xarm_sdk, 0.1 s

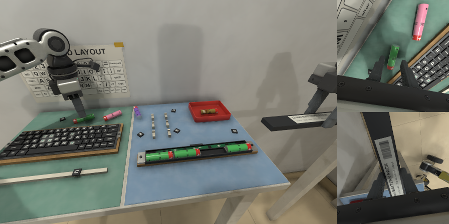R 529 -203 99, 0 0 -100, -86 -51 0, 36. L 369 458 44, 0 1 -100, -55 -83 -1, 36. Base. Head 23 35. Camera 121 34 314, 75 32 -57, 39 -92 0
right.set_servo_cartesian([529.4, -203.3, 99.0, 180.0, 0.2, -59.4])
right.set_gripper_position(281)
left.set_servo_cartesian([368.7, 457.9, 43.6, -179.7, 0.1, -33.6])
left.set_gripper_position(275)
base.move(0.0, 0.0, 0.0)
head.move(22.9, 35.0)

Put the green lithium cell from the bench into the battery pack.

right.set_gripper_position(204)
left.set_servo_cartesian([368.7, 457.9, 25.6, -179.7, 0.1, -33.6])
